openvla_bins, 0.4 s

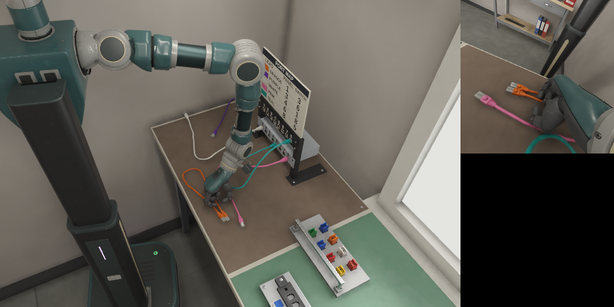R -36 179 1327, 12 85 51, -92 30 -27, 8, tips 17 31 106, 18 64 108, 7 43 74, -10 40 66, -21 39 60. Base. Camera 1908, 0 -68 -73

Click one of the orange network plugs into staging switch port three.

134 127 129 128 128 128 19 128 128 128 128 128 128 128 128 128 128 128 128 128 128 128 128 128 128
